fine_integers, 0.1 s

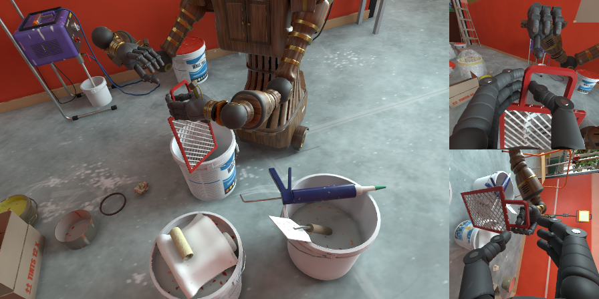R 552 -150 746, 8 92 -37, 3 37 93, 45, tips 0 -32 145, 23 30 146, 0 30 146, -23 30 146. L 599 -53 686, -8 -99 -8, -100 9 -1, 6, tips 0 15 144, 23 -8 146, 0 -9 146, -23 -11 146. Camera 1145 510 1204, -57 -42 -71, -48 87 -13
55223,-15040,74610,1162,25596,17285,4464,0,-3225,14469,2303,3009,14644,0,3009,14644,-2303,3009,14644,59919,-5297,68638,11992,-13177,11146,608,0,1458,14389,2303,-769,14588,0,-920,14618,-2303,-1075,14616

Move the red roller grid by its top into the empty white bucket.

55206,-14488,74538,1179,25541,17263,4221,0,-2922,14474,2303,2771,14644,0,2771,14644,-2303,2771,14644,59941,-5255,68646,12024,-13167,11151,0,0,-1310,12865,2303,704,13871,0,726,13868,-2303,467,13903
